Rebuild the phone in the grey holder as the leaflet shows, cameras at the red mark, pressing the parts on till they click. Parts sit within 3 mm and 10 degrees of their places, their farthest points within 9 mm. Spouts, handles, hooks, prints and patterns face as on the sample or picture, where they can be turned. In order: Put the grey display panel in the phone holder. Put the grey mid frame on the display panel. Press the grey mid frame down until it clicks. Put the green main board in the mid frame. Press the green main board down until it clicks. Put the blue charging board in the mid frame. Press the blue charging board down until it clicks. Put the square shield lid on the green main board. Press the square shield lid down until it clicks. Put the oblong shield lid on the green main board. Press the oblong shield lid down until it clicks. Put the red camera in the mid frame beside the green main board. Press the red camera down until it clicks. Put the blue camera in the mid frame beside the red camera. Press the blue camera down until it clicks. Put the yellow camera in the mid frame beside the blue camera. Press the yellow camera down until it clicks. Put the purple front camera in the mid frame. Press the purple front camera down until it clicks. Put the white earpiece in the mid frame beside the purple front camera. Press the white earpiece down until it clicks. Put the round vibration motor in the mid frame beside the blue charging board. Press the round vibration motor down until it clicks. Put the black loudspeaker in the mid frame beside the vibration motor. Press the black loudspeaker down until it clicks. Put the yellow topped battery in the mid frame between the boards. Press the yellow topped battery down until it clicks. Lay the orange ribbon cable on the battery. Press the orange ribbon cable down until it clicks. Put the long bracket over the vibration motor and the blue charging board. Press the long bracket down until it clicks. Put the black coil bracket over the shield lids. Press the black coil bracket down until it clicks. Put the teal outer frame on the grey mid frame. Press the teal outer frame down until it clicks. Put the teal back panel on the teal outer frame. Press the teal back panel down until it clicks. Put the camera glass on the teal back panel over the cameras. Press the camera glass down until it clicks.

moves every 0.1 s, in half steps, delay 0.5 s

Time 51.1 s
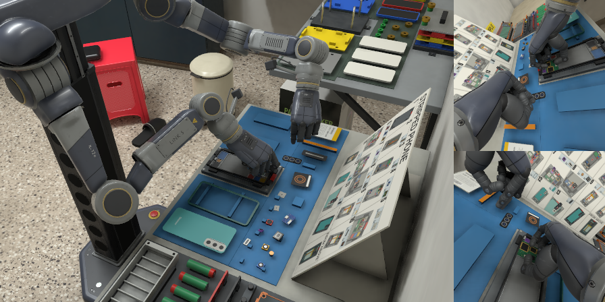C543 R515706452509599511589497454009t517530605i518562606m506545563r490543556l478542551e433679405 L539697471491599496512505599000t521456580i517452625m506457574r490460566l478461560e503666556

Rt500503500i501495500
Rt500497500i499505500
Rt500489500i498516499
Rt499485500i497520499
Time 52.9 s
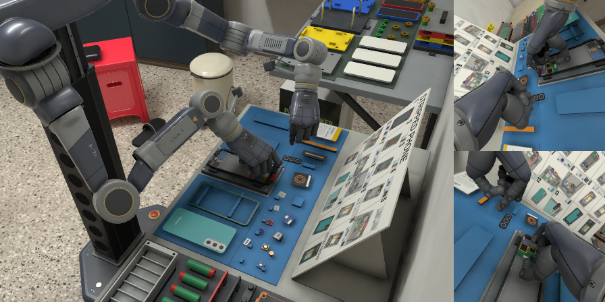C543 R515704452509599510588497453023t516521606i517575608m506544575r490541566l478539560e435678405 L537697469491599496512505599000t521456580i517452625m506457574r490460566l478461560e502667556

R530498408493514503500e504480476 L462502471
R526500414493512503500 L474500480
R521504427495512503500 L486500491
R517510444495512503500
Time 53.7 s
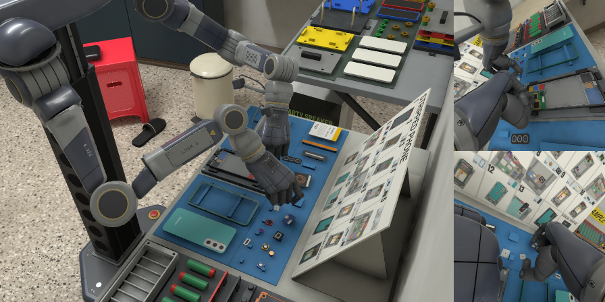C543 R526701420504600501579497438023t516521606i517573608m506544575r490541566l478539560e437671397 L517699453491599496512505599000t521456580i517452625m506457574r490460566l478461560e501671549

hold
hold
Rt501508500i501492500 L497508503
Rt501512500i501488500 L495516505
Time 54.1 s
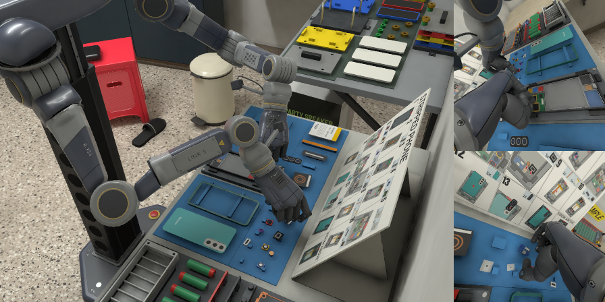C543 R528704412502600499574498433023t516521606i517573608m506544575r490541566l478539560e437671397 L517699453491599496512505599000t521456580i517452625m506457574r490460566l478461560e501671549

Ri501489500 L494520507
Rt500499499i500499499m500500499r500500499 L497522505
R498504501t500495500i500498500m500499500r501500500 L499522504
R500512500498502500500t500501500m500499500 L499526506
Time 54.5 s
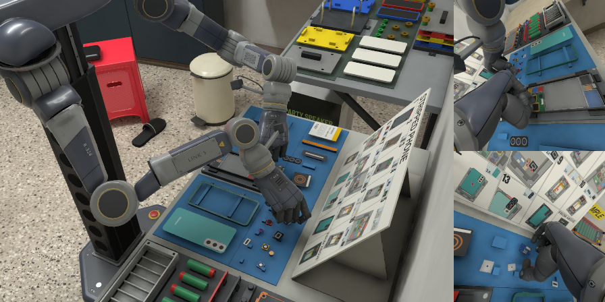C543 R528705412502600499574498433023t516521606i517573608m506544575r490541566l478539560e437671397 L517699453491599496512505599000t521456580i517452625m506457574r490460566l478461560e501671549

R502516500t500502500m500500501 L500526508
R502516500t500504500m500501500 L500526508i500498501
Rt500500499i500498499
Rt501503499i501495498m500500498r499500499l500500499 Li500497501
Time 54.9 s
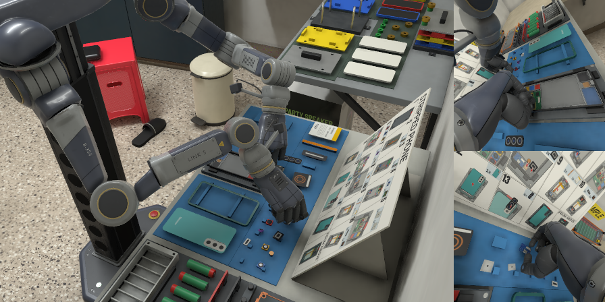C543 R528705412502600499574497433009t517529606i518564608m506544574r490541566l478539560e437671397 L516702453491599494512507599000t521456580i517453624m506457574r490460566l478461560e498673550

Rt501506498i501493497m500500497r499500497l501500497 Li499497501
Rt501507498i501493497m500500497
Rt500500501i500503501m500500502r500500501l500500501 Li499496501
Rm500500502l500500502
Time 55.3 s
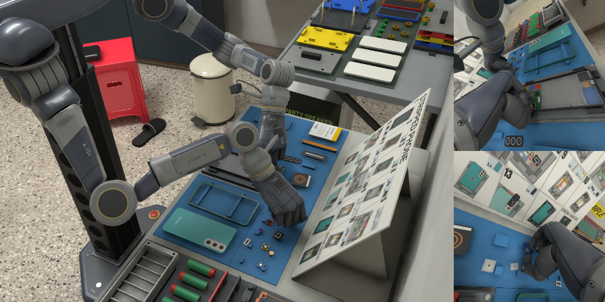C543 R528708412502600498573497432007t517531606i518562608m506544574r491541566l479539560e437672398 L516703453491599494511507599000t521456580i518454624m506457574r490460566l478461560e497674550

R502500500m500500502
R503500503i499502501m500500501
Li499495502
hold
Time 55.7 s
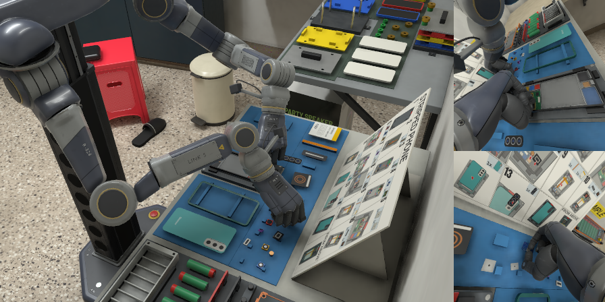C543 R528708412502600498573497432000t518536604i519555605m506544571r490540564l479539557e437672398 L516702453491599494511508599000t521456580i517453624m506457574r490460566l478461560e497674550

hold
Rt500505500i501495500
Li499495501
R500500500
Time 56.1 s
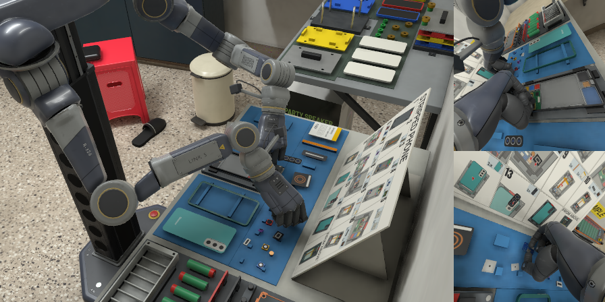C543 R528708412502600498573497432003t518533606i518560607m506543574r490541566l479539559e437672398 L516703453491599494511507599000t521456580i517454624m506457574r490460566l478461560e497674550

Ri500495500 Li499494502
Rt500497500i500499500
Rt500500498i500497498m500500499r500500499l500500499
Rt500503497i501497497m500500497r500500497l501500497
Rt500505498i501495498
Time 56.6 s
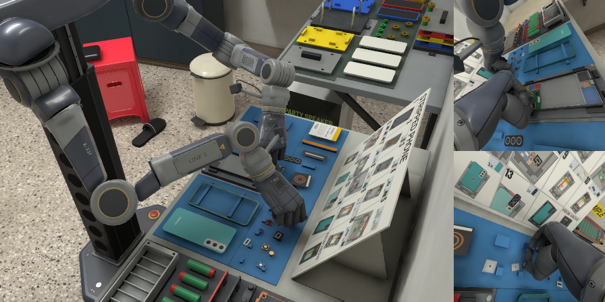C543 R528708412502600498573497432000t518537606i519557608m507543574r490541566l479539559e437672398 L516703454491599494511507599000t521456580i517453624m506457574r490460566l478461560e497674551

Rm500500497r500500497
Rm500500497r500500497l501500498
R500494500m500500497l500500498 L501522506
R500484500500498500500m500500497r500500497l500500498 L501512504
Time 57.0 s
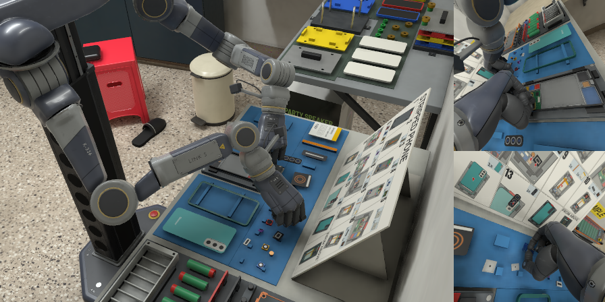C543 R528708412502600498573497432000t518536606i519555608m507543574r490541566l479539559e437672398 L516702454491599493511508599000t521456580i517453624m506457574r490460566l478461560e498674551

R497470505500494500500m500500497l500500498e505486489 L500496508
R488456516500492500500m500500497r500501497l500501498 L499476514
R472458539500492500500 L496466534
R452476565500490500500m500500497r500501498l500501498 L493476566i500503499e481500545
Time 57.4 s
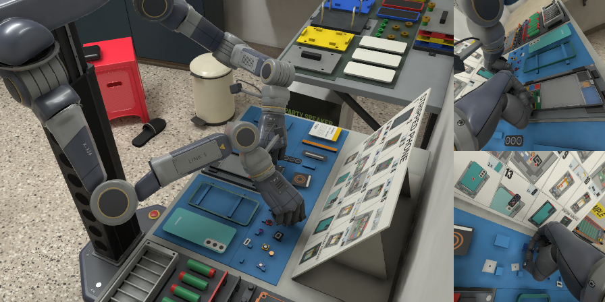C543 R528708412502600498573497432000t517536606i519554608m507543570r490540562l479539556e437672398 L516702454491599494511508599000t521456580i517453624m506457574r490460566l478461560e498674551

R438494582500490500500 L492490586i501504499e464508557
R435500585500492500500t501505497m500501498r500501498l500501499 L493496593i501504499e452512555
R437500586500492502500 L495498583e454510547
R437502586500490502500 L496500569
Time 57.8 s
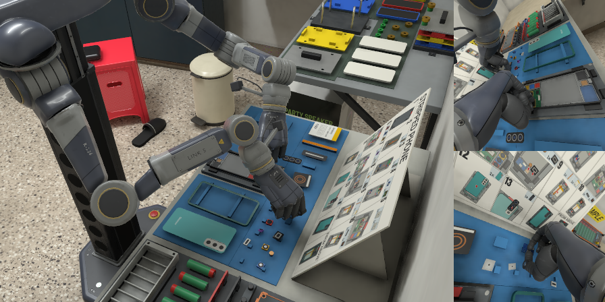C543 R528702414502600498576497435000t517536606i519554608m507544566r490540559l479540553e438670396 L516700455491599496512506599000t521456580i516448626m506457574r490460566l478461560e498673551

R437502586500490500500e502516525 L496500552
R437500586500490500500e508512529 L496500536
R437500586501492502500e511512533 L497500520
R437500584501492502500e514510536
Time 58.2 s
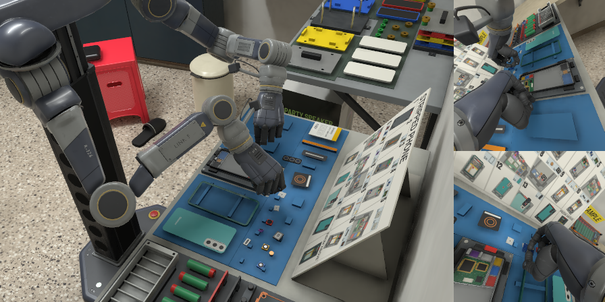C543 R516699430503600498580496440000t517536606i519554608m507544563r490541557l478541552e435674399 L515697472491599495511506599000t521456580i517451625m506457574r490460566l478461560e491675562

R443504575500490500500e513510534
R455510559500490500500e506510528
R468518540500492500500e498510518
R483522519500494500500
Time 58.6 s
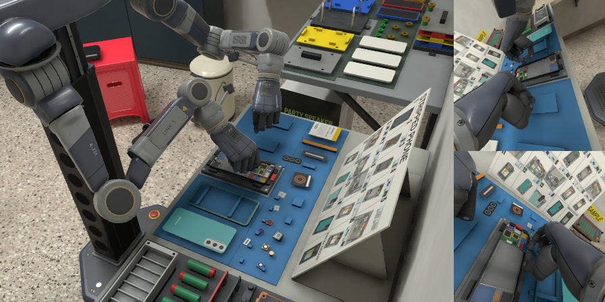C543 R503699449503600498584496446000t517536606i519554608m507544563r490542556l478541551e435678405 L515697484491599495512506599000t521456580i517452625m506457574r490460566l478461560e483676569

R495520505502496500500
hold
hold
hold
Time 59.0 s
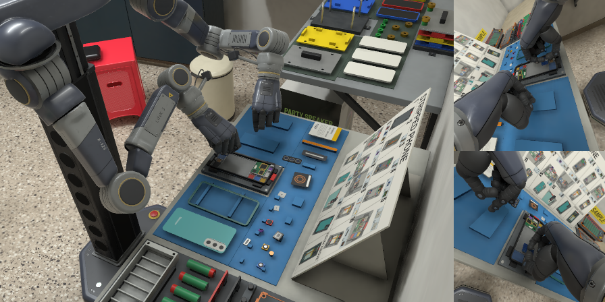C543 R491700465503600498588497452000t517536606i519554608m507544563r490542556l478541551e438680412 L515697485491599496512506599000t521456580i517452625m506457574r490460566l478461560e483676569

hold
hold
R497500497
hold
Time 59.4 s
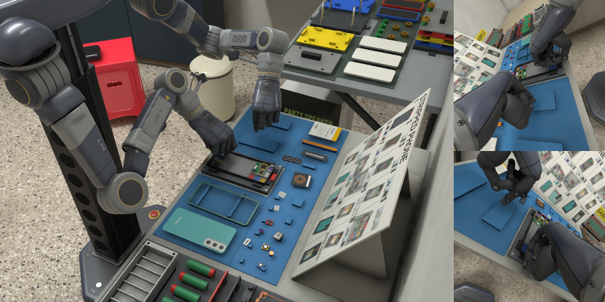C543 R489704467503600499589497455000t517536606i519554608m507544563r490542556l478541551e436681412 L515697485491599496512505599000t521456580i517452625m506457574r490460566l478461560e483676569

R497500497
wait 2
R498500500500502500500
R500500500500506500500
R500502500501510502500
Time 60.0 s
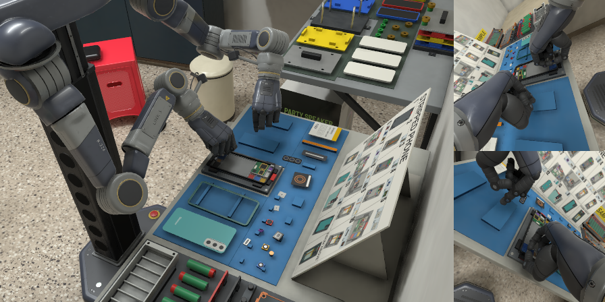C543 R489704467502600499589497455000t517536606i519554608m507544563r490542556l478541551e435682412 L515697485491599496512505599000t521456580i517452625m506457574r490460566l478461560e483676569

R500502498503510503500
R500504500504508501500
R498506500
R499504498500502500500
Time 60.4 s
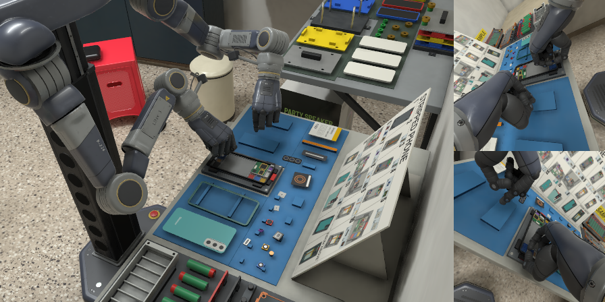C543 R489704467502600499589497454000t517536606i519554608m507544563r490542556l478541551e435682412 L515697485491599496512505599000t521456580i517452625m506457574r490460566l478461560e483676569

hold
hold
Rt501504498i500497498r500501500
Rt500501499i500499499
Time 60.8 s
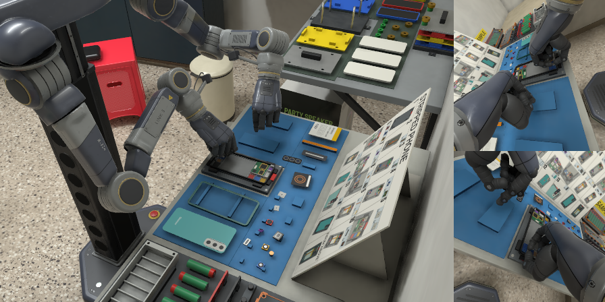C543 R490705467501600501585500448000t517536606i519554608m507544563r490542556l478541551e436682414 L515697485491599496512505599000t521456580i517452625m506457574r490460566l478461560e483676569

Rt500499500i500501500r500499500
Rt500498500i500502500r500499500
Rt500496500i500504500
Rt500495500i500504500
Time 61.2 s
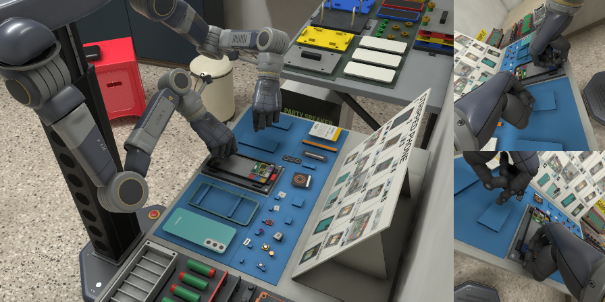C543 R490706467501600501585500448000t517536606i519554608m507544563r490542556l478541551e436682414 L515697485491599496512505599000t521456580i517452625m506457574r490460566l478461560e483676569

Rt500497500i500504500m500500501
Rt500501500i499504500m500499505r500500503l500499501
Rm500500506r500499504l501498505
Rt500501500m500500506r500499507l500499504
